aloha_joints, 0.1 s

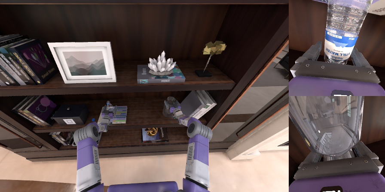R joints 21 67 -2 66 -46 -50 13, 759 -293 185, 98 21 0, -21 98 0, 94. L joints 16 69 -10 73 -28 -58 5, 740 292 151, 100 -8 0, 8 100 0, 94. Torso joints 261. Camera 54 -4 907, 74 -4 -67, -5 -100 0
[0.277, 1.211, -0.173, 1.278, -0.496, -1.012, 0.094, 1.00, 0.375, 1.175, -0.027, 1.153, -0.809, -0.869, 0.235, 1.00, 0.261]

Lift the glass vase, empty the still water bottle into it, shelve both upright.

[0.276, 1.211, -0.173, 1.277, -0.494, -1.011, 0.094, 1.00, 0.373, 1.176, -0.026, 1.150, -0.807, -0.865, 0.235, 1.00, 0.261]
